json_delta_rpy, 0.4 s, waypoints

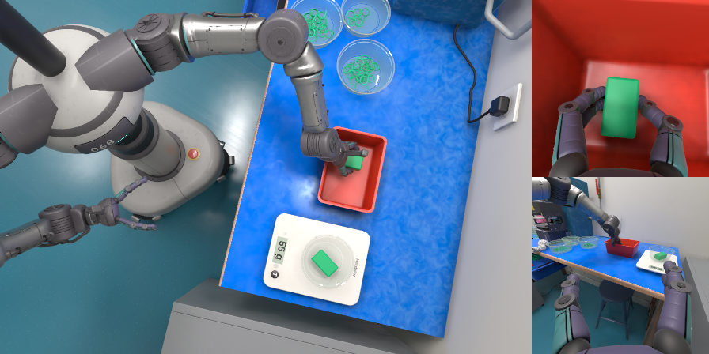R 260 -6 158, 33 94 -7, 94 -32 11, 83, tips 0 -50 96, 8 49 97, -8 49 97. L 400 425 20, 35 42 -84, 71 -70 -5, 29, tips 0 21 96, 8 -19 97, -8 -19 97. Camera 444 152 1056, -11 8 -99, 53 85 1

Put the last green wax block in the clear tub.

{"right": {"position": {"x": -0.2, "y": -0.1, "z": 0.9}}, "left": {"position": {"x": 5.5, "y": -5.8, "z": 12.0}, "rotation": {"roll": 0.0, "pitch": 0.0, "yaw": -0.5}, "grip": 0.17, "thumb": {"thumb_x": 0.0, "thumb_y": -13.2, "thumb_z": -3.7}, "index": {"index_x": 0.0, "index_y": 8.9, "index_z": -2.2}, "middle": {"middle_x": 0.0, "middle_y": 8.8, "middle_z": -2.2}}}
